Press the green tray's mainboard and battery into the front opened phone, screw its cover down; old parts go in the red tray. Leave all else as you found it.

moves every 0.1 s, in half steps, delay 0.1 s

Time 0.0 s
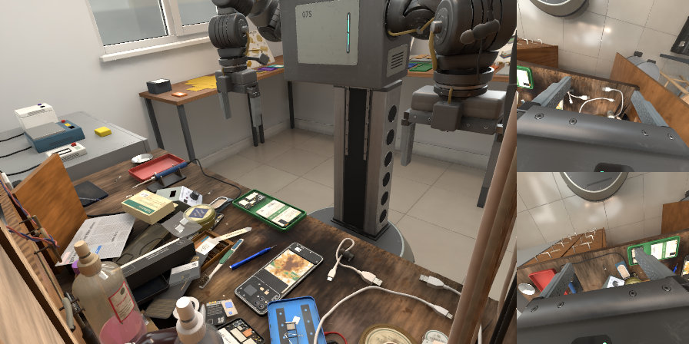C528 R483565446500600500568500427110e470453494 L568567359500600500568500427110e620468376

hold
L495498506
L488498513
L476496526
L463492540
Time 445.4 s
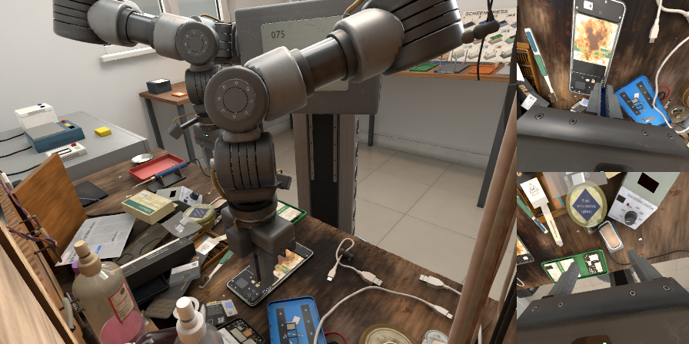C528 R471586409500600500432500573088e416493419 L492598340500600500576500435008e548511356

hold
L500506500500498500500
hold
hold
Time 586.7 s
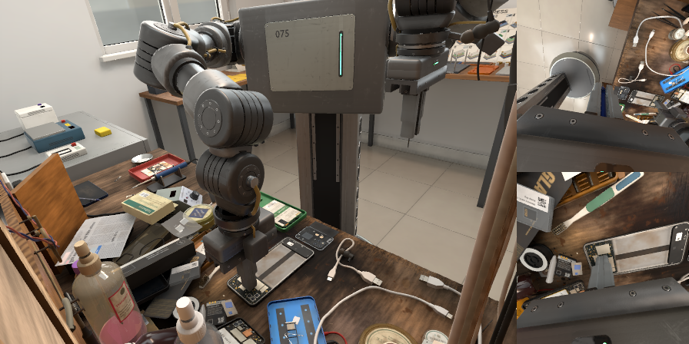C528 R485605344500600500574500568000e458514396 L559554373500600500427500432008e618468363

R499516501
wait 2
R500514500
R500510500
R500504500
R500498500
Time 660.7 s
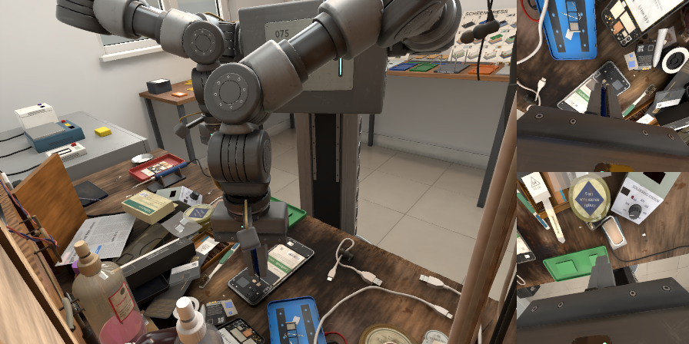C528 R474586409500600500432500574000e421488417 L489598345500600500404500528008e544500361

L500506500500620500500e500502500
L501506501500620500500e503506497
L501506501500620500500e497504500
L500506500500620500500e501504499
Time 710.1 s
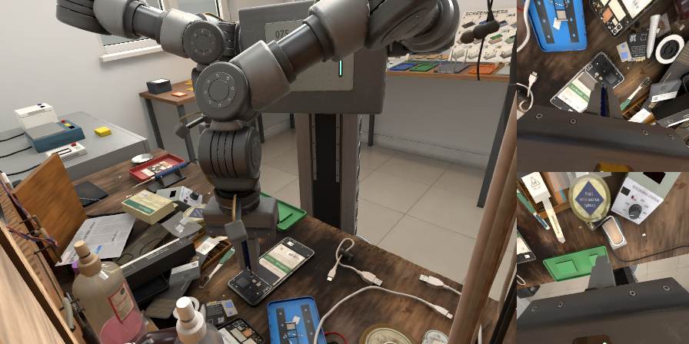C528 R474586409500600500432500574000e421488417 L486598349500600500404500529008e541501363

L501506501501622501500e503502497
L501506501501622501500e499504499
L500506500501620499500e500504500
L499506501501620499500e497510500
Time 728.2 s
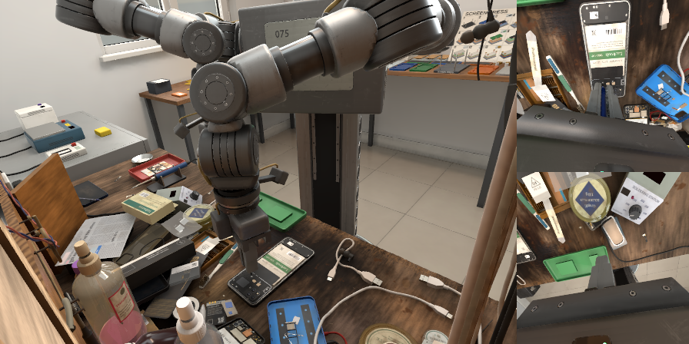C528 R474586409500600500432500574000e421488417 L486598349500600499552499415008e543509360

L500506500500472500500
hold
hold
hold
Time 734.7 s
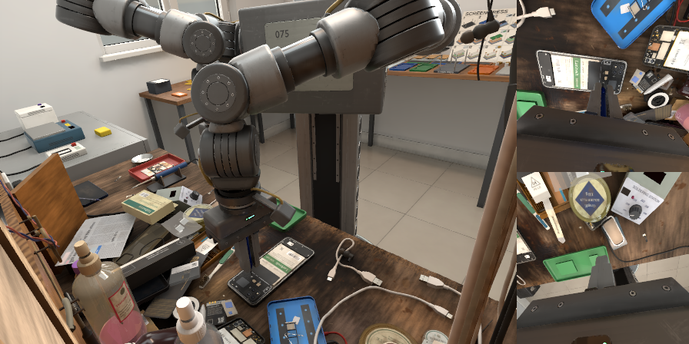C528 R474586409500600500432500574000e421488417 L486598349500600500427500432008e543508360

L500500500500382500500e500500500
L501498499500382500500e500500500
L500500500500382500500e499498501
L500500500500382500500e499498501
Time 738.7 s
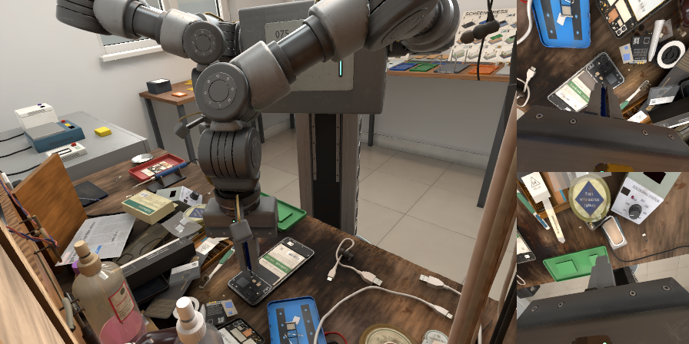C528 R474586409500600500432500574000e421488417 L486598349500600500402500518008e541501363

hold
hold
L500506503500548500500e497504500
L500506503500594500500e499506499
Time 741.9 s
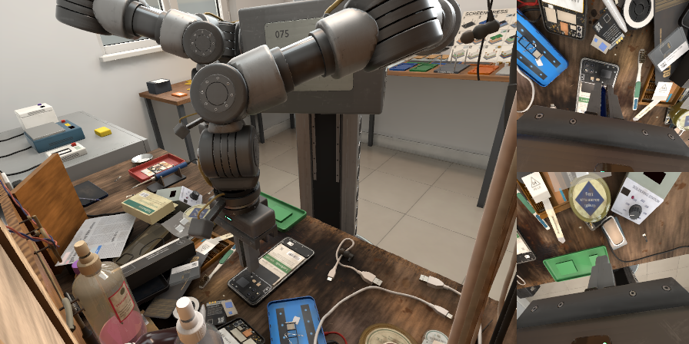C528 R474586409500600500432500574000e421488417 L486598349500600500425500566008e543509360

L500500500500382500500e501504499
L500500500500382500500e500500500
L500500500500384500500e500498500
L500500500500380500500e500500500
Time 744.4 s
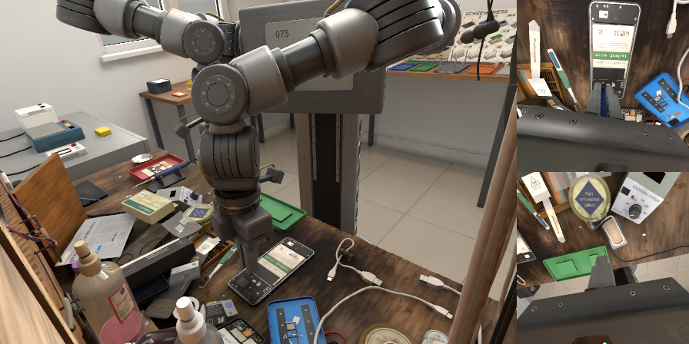C528 R474586409500600500432500574000e421488417 L486598349499600500546500411008e543509360

L500506500499626499500e488470513
L500506500500628500500
L500506500500628500500
L500506500500628500500e496494504
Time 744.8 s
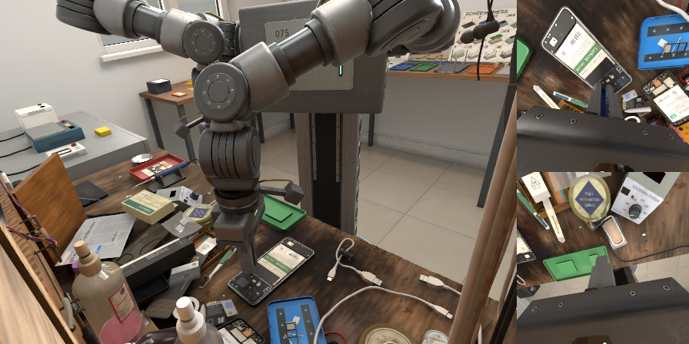C528 R474586409500600500432500574000e421488417 L486598349499600500463500407008e541503362

L500506500499628499500e497500503
L500506500500628500500e499500501
L501506501500628500500e496502502
L501506501500628500500e499506499
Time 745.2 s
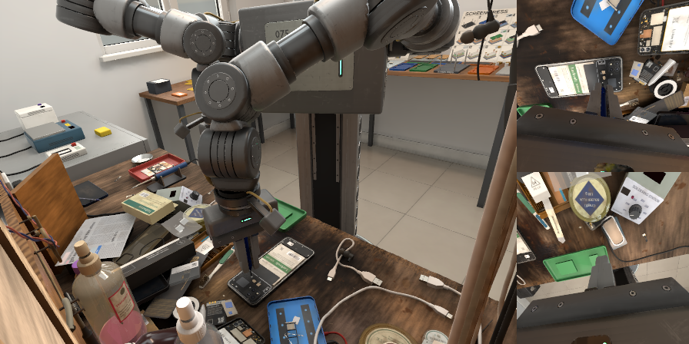C528 R474586409500600500432500574000e421488417 L486598349500600500404500471008e541501363

L501506501500628500500e500510497
L500506500500628500500e499508499
L500506500500628500500e501506499
L500506500500628500500
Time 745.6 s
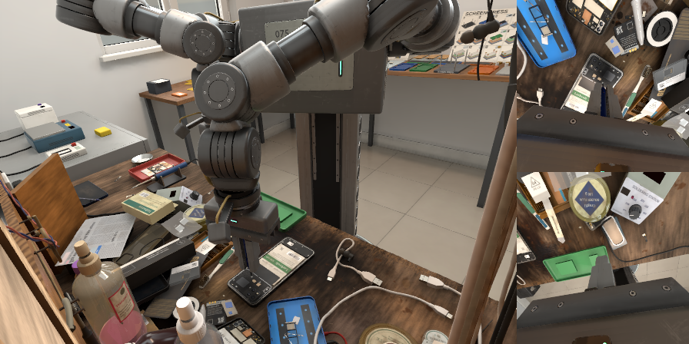C528 R474586409500600500432500574000e421488417 L486598349500600500417500556008e541501363

L500506500500628500500e494500503
L500506500500628500500e497504500
L500506500500628500500e504508496
L500506500500628500500e501504499
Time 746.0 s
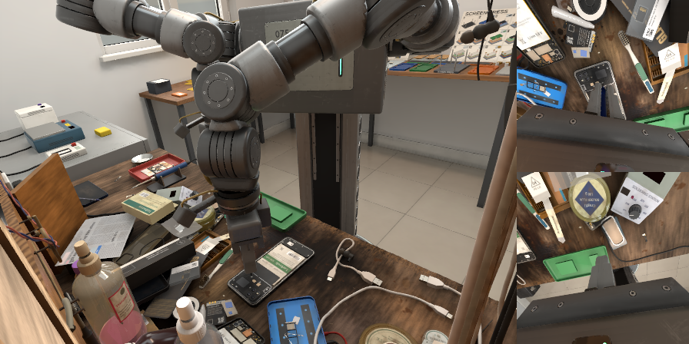C528 R474586409500600500432500574000e421488417 L486598349500600500491500600008e540501364

L501506501500628500500e503506497
L500506500501628499500e501506499
L500506500501620499500e496504502
L500506500501578499500
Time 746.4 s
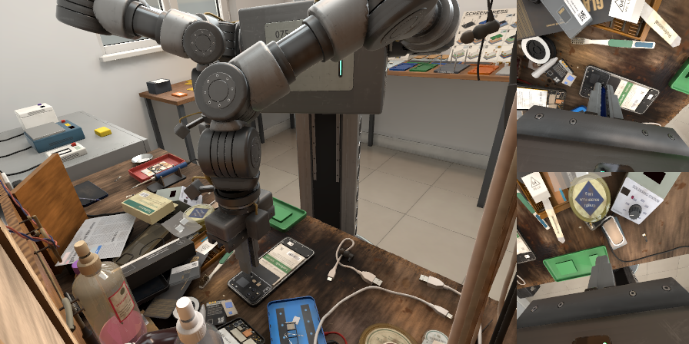C528 R474586409500600500432500574000e421488417 L486598349500600500572500569008e541501363

L501506501500534500500
hold
hold
L500502500
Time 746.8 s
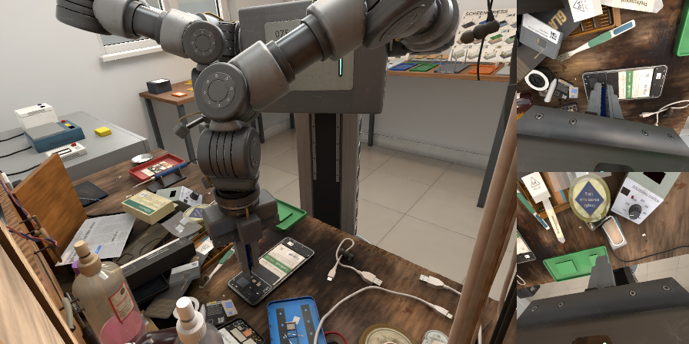C528 R474586409500600500432500574000e421488417 L486598349500600500591500540008e540501364

L500498500501492499500
L500496500500454500500
L501496501500412500500
L501498501500388500500
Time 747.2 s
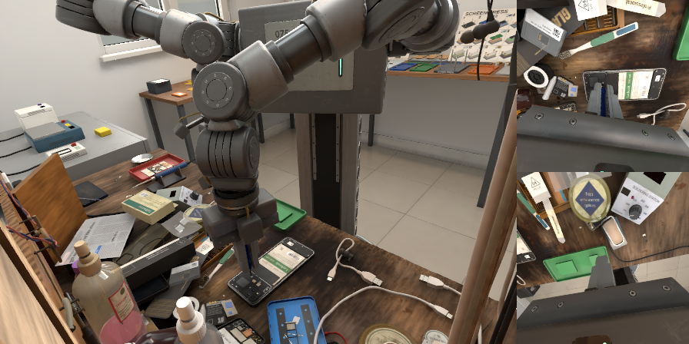C528 R474586409500600500432500574000e421488417 L485598349500600500585500552008e540501363

L500500500500382500500
L500502500500382500500
L500500500500384500500e503522494
L500500500500382500500e503508497
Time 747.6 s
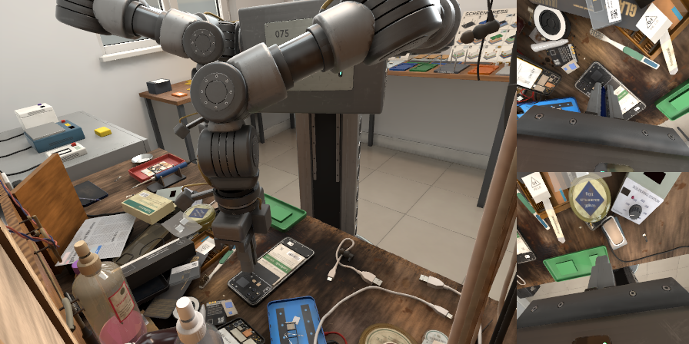C528 R474586409500600500432500574000e421488417 L486598349500600500520500598008e542507361

L500500500500382500500e500502500
L501500501500382500500e500498500
L500498500500384500500e500500500
L500500500500384500500e501504499
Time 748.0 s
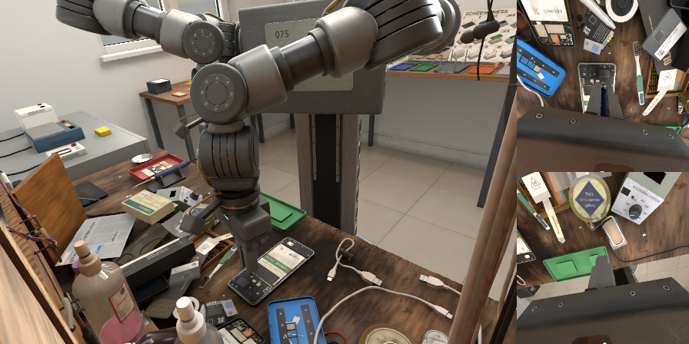C528 R474586409500600500432500574000e421488417 L486598349500600500440500580008e543508361

L500500500500382500500e501504499
L500500500500380500500e501502499
L500500500500382500500e500500500
L501500501500380500500e500500500
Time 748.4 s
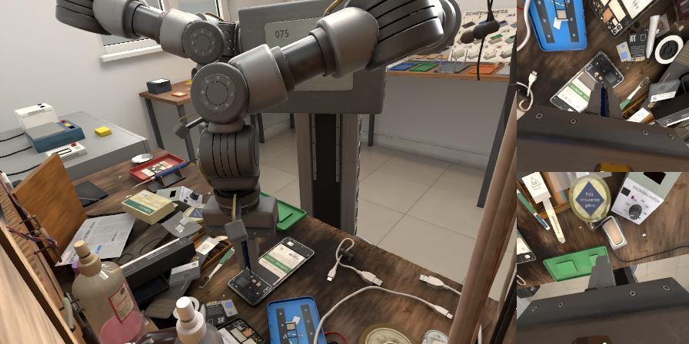C528 R474586409500600500432500574000e421488417 L486598349499600500400499510008e543509360

L500498500500382500500e499496501
L500498500500382500500e500500500
L500500500500382500500e500500500
L500500500500380500500e499498501
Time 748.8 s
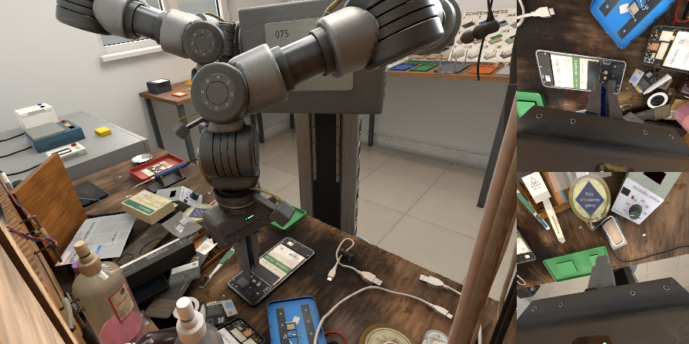C528 R474586409500600500432500574000e421488417 L486598349499600500426499432008e543509360

L500500500500380500500e499498501
L500500500500382500500e499498501
L501500501501382501500e501502499
L500500500501384501500e501502499
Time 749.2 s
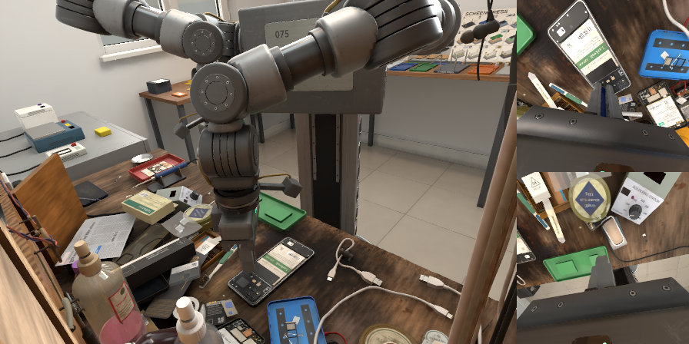C528 R474586409500600500432500574000e421488417 L486598349500600499513499401008e543508360

L500500500500390500500e500500500
L500502500500428500500
L501506501500470500500
hold
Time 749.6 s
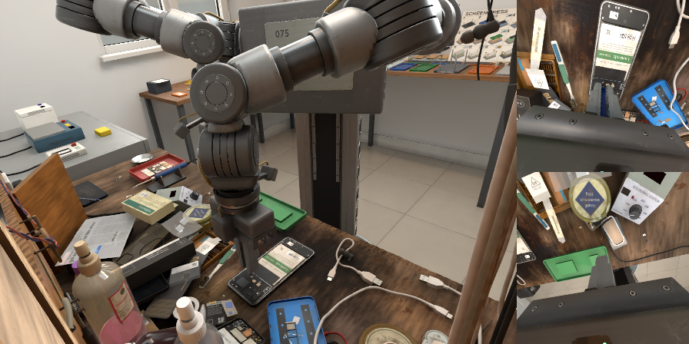C528 R474586409500600500432500574000e421488417 L486598349500600499567500426008e543509360

hold
L500504500501508499500
L500504500501516499500
L500506500500522500500
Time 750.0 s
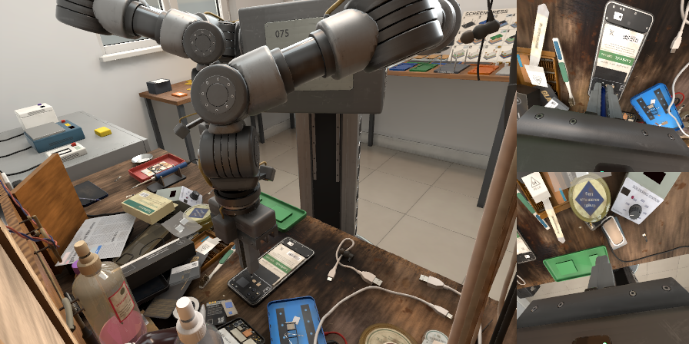C528 R474586409500600500432500574000e421488417 L486598349500600500567500426008e542509361

L500506500500532500500
L500506500500566500500e499482504
L500506500500602500500
L500506500500622500500
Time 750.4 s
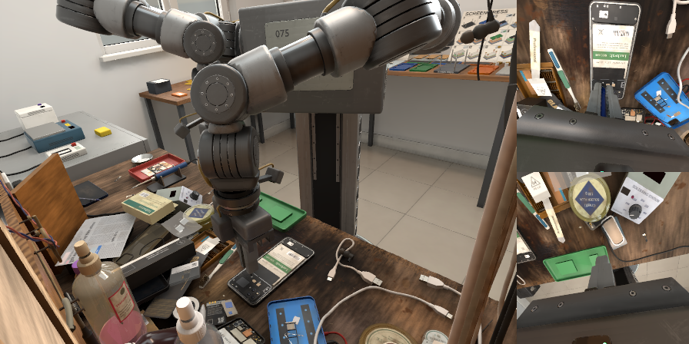C528 R474586409500600500432500574000e421488417 L486598349500600500547500412008e542507361

L500506500500628500500
L500506500500628500500
L500506500500628500500e495490506
L500506500499626499500e497498503
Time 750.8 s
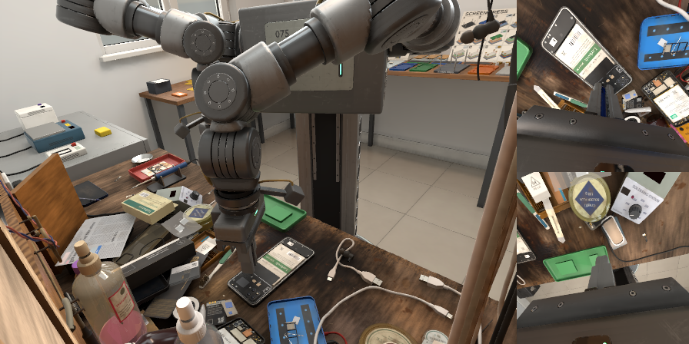C528 R474586409500600500432500574000e421488417 L486598349500600500452500412008e541501363

L500506500500628500500e500502500
L500506500500628500500e500502500
L500506500500628500500e500502500
L501506501500628500500e500502500
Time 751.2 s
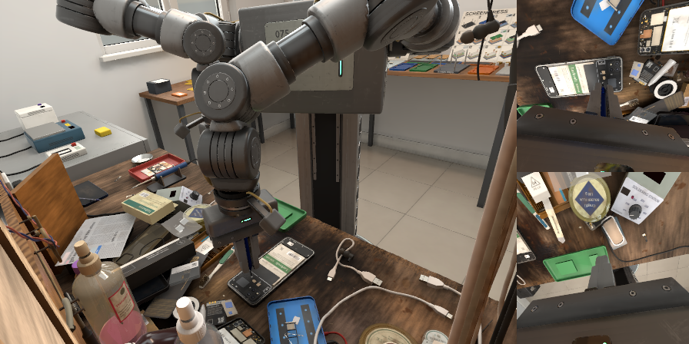C528 R474586409500600500432500574000e421488417 L486598349500600500402500482008e540501363

L501506501500628500500e501504499
L500506500500628500500e501504499
L500506500500628500500e497504500
L500506500500628500500e500500500
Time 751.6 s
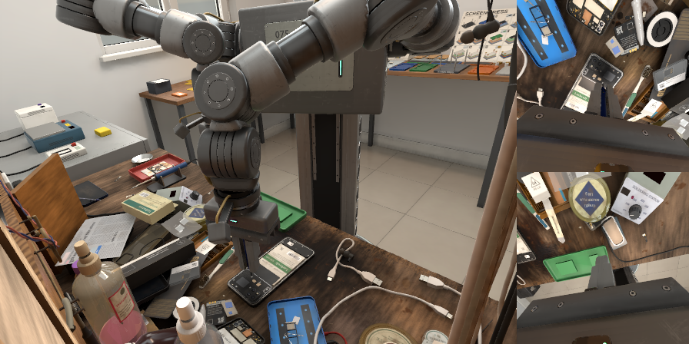C528 R474586409500600500432500574000e421488417 L486598349500600500417500556008e541501363

L500506500500628500500e501504499
L500506500500628500500e499508499
L500506500501628499500e501506499
L501506501501630499500e500502500
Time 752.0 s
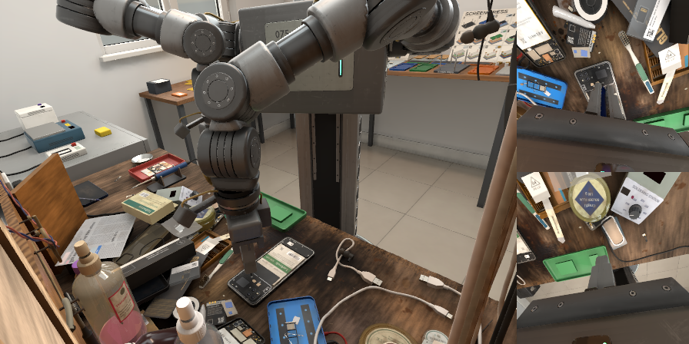C528 R474586409500600500432500574000e421488417 L486598349500600500491500600008e540501363

L501506501500628500500e500500500
L501506501500628500500e500500500
L501506501501620499500e497506500
L500506500501580499500
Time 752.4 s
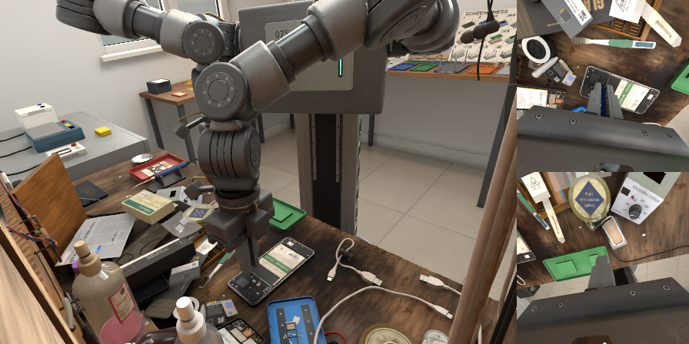C528 R474586409500600500432500574000e421488417 L486598349500600499572501569008e541501363

hold
hold
hold
L500498500
L500492500500494500500
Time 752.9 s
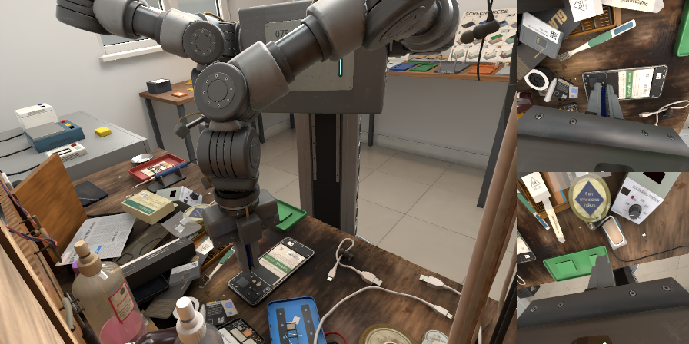C528 R474586409500600500432500574000e421488417 L486598349500600500591500541008e540501364

L497490500500454500500
L494494500500410500500
L494498500500386500500
L493500499500380500500
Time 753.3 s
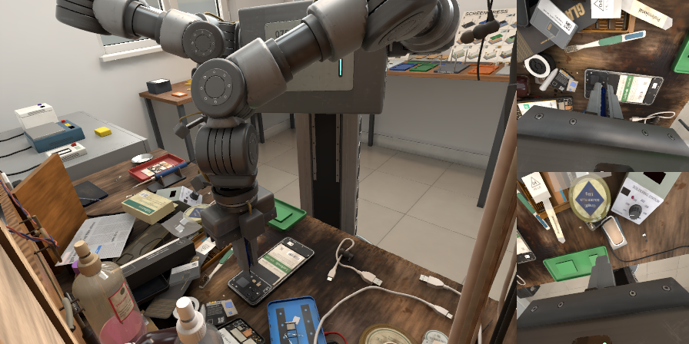C528 R474586409500600500432500574000e421488417 L485597349500600500574500567008e540502363

L494500500500380500500
L494500500500382500500e500518497
L496500499500382500500e496508502
L494500500500380500500e494506503
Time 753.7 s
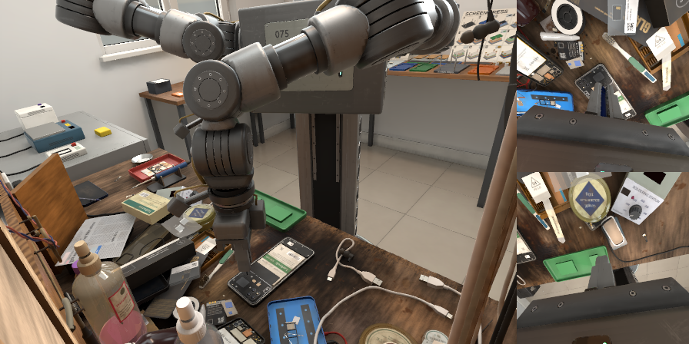C528 R474586409500600500432500574000e421488417 L484597349500600500498500600008e540508362

L494500500500380500500e494506503
L493500499500380500500e493502505
L493500499500378500500e493502505
L493500499500378500500e493504505
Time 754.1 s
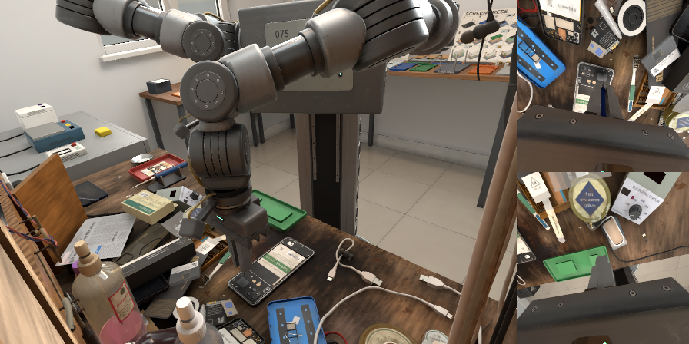C528 R474586409500600500432500574000e421488417 L483597348500600501424500565008e539509363

L494500500500380500500e492500506
L494500500500380500500e492500506
L493498499500380500500e493504505
L493498499500380500500e492502506
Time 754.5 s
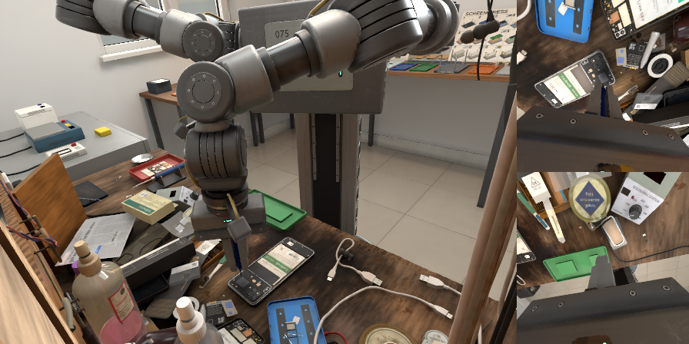C528 R474586409500600500432500574000e421488417 L481597348500600500401500483008e538509364

L494500500500378500500e490500507
L496500499500378500500e490500507
L496500499500380500500e492504506
L494498497500380500500e492504506
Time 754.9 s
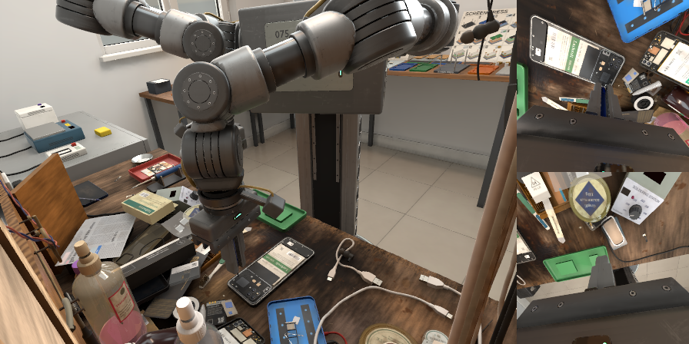C528 R474586409500600500432500574000e421488417 L480597348500600500448500415008e536510365

L493500499500380500500e492502506
L493500499500380500500e490502507
L494500500500382500500e490504507
L494500500500388500500e492506506
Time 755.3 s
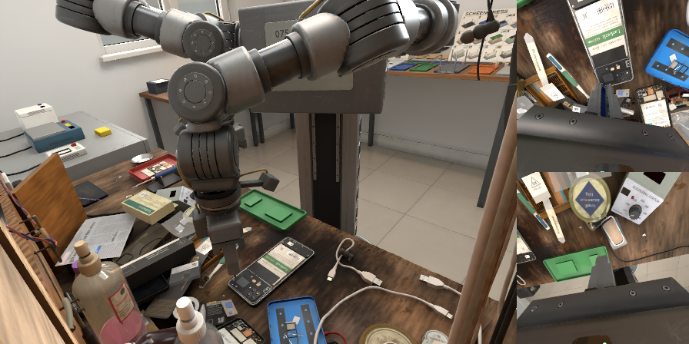C528 R474586409500600500432500574000e421488417 L478597348500600500531500405008e535510366

L497500500500426500500
hold
hold
L500498500500500500500
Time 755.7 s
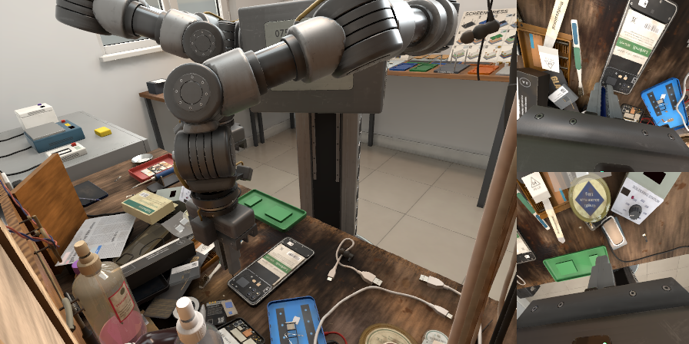C528 R474586409500600500432500574000e421488417 L478597348500600500575500434008e534511367

L500498500
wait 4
L500502500
L500506500
L500508500
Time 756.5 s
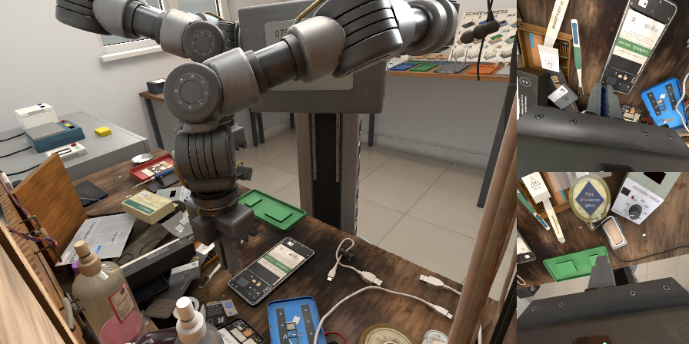C528 R474586409500600500432500574000e421488417 L478597348500600500575500434008e533511367

L500506500
hold
hold
hold
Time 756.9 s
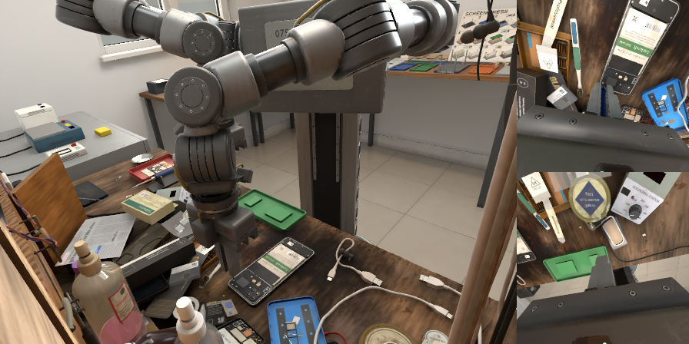C528 R474586409500600500432500574000e421488417 L478598348500600500575500434008e533512367

hold
L500502500
hold
hold
L500502500500508500500
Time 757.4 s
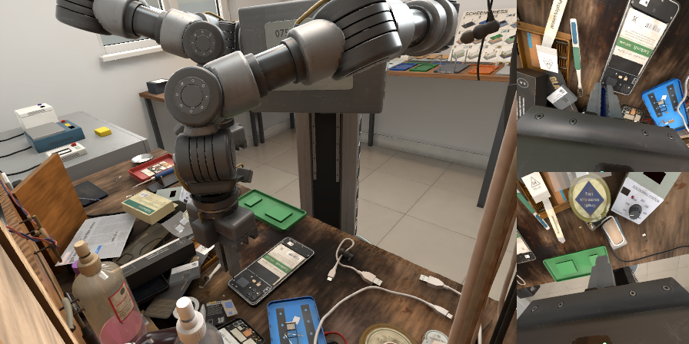C528 R474586409500600500432500574000e421488417 L478598348500600500575500434008e533512367

L500504500500516500500
L500504500500520500500
L500504500500528500500
L500504500500558500500
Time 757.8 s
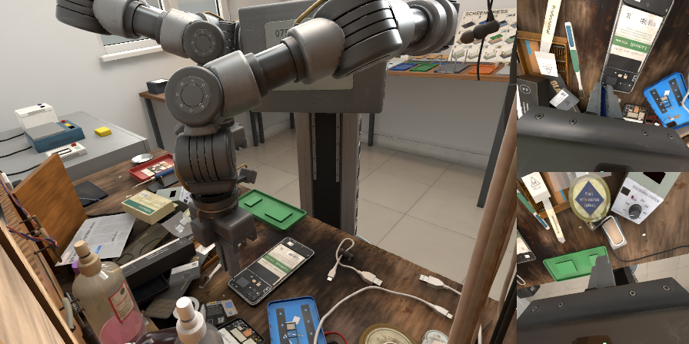C528 R474586409500600500432500574000e421488417 L478598348500600500567500426008e533511367

L500504500500590500500e499478504
L500504500500608500500
L500504500500612500500
L500504500500612500500e500488503
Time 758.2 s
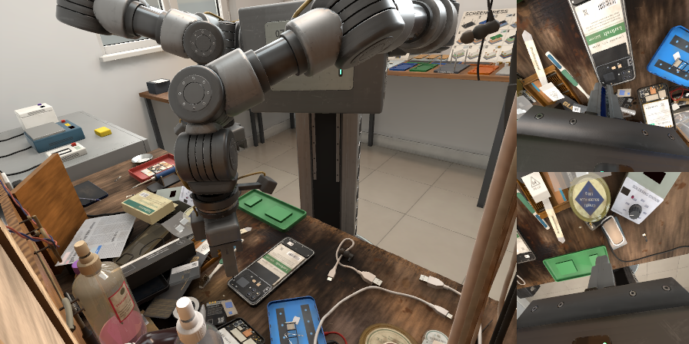C528 R474586409500600500432500574000e421488417 L478598348500600500511500401008e533508368

L500504500500612500500e499498501
L500504500500612500500e500500500
L500504500500612500500e501502499
L500504500500612500500e501504499
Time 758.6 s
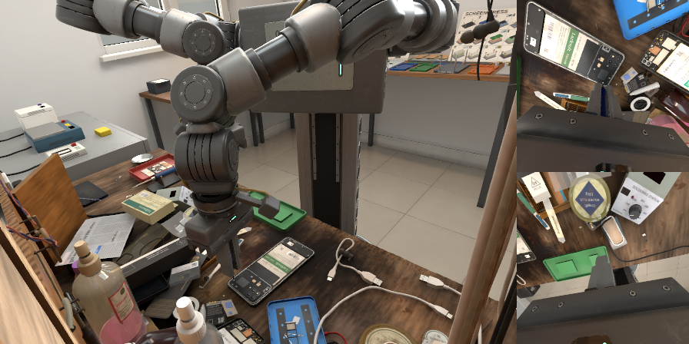C528 R474586409500600500432500574000e421488417 L478598348500600500437500423008e533506368

L500504500500612500500
L500504500500612500500e500500500
L500504500500604500500e503506497
L500504500500566500500
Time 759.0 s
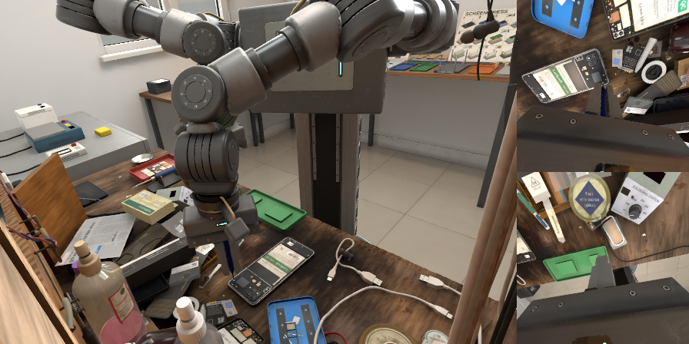C528 R474586409500600500432500574000e421488417 L478598348500600500400500499008e533506368

L500504500500528500500
hold
hold
hold
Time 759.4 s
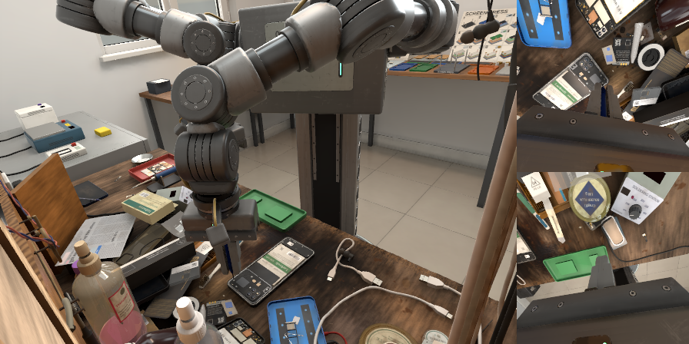C528 R474586409500600500432500574000e421488417 L478598348500600500401500511008e533505368

L499504501500546500500e500502500
L499504501500594500500e500502500
L499504501500618500500e496506502
L500504500501620499500e497508500
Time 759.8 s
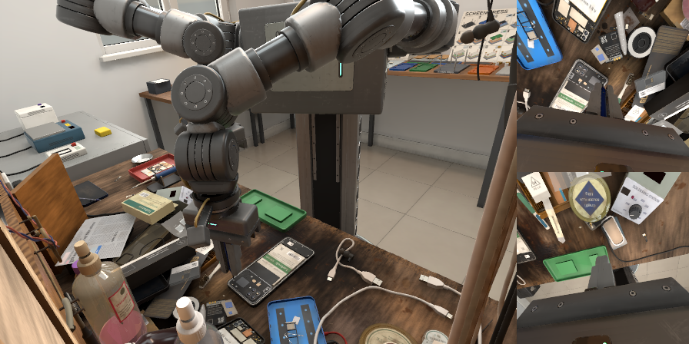C528 R474586409500600500432500574000e421488417 L478598348500600500413500550008e533505368

L500504500501618499500e501504499
L500504500501618501500e501502499
L500504500501618501500e501502499
L500504500500618500500e500500500
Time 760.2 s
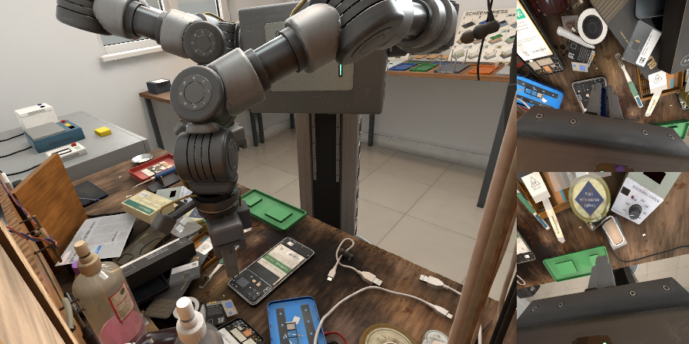C528 R474586409500600500432500574000e421488417 L478598348500600500480500598008e533506368

L499504501500618500500e499500501
L499504501500620500500e499500501
L500504500500618500500e500500500
L501504501500612500500
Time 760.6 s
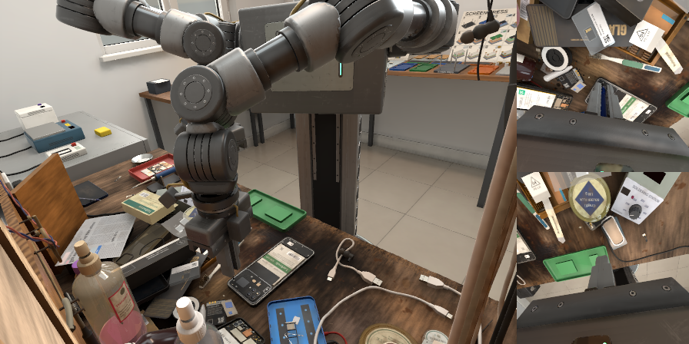C528 R474586409500600500432500574000e421488417 L478598348500600500568500573008e533505369

L501504501501572499500
hold
hold
L500504500500500500500
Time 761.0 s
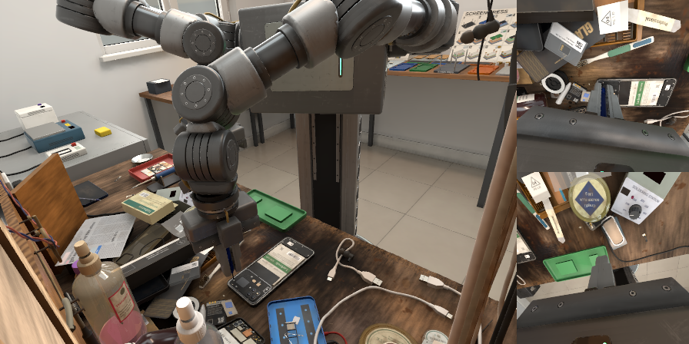C528 R474586409500600500432500574000e421488417 L478598348500600500588500548008e532504369

hold
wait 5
L500500500
L500498500500492500500
L500498500500452500500
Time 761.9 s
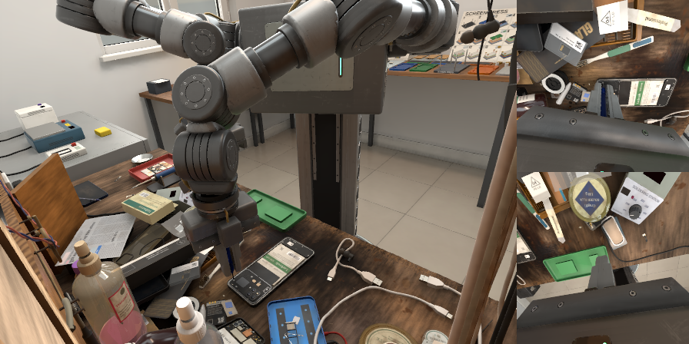C528 R474586409500600500432500574000e421488417 L478598348500600500587500549008e532504369

L500498500500410500500
L501498501500386500500
L500500500500382500500
L500500500500382500500
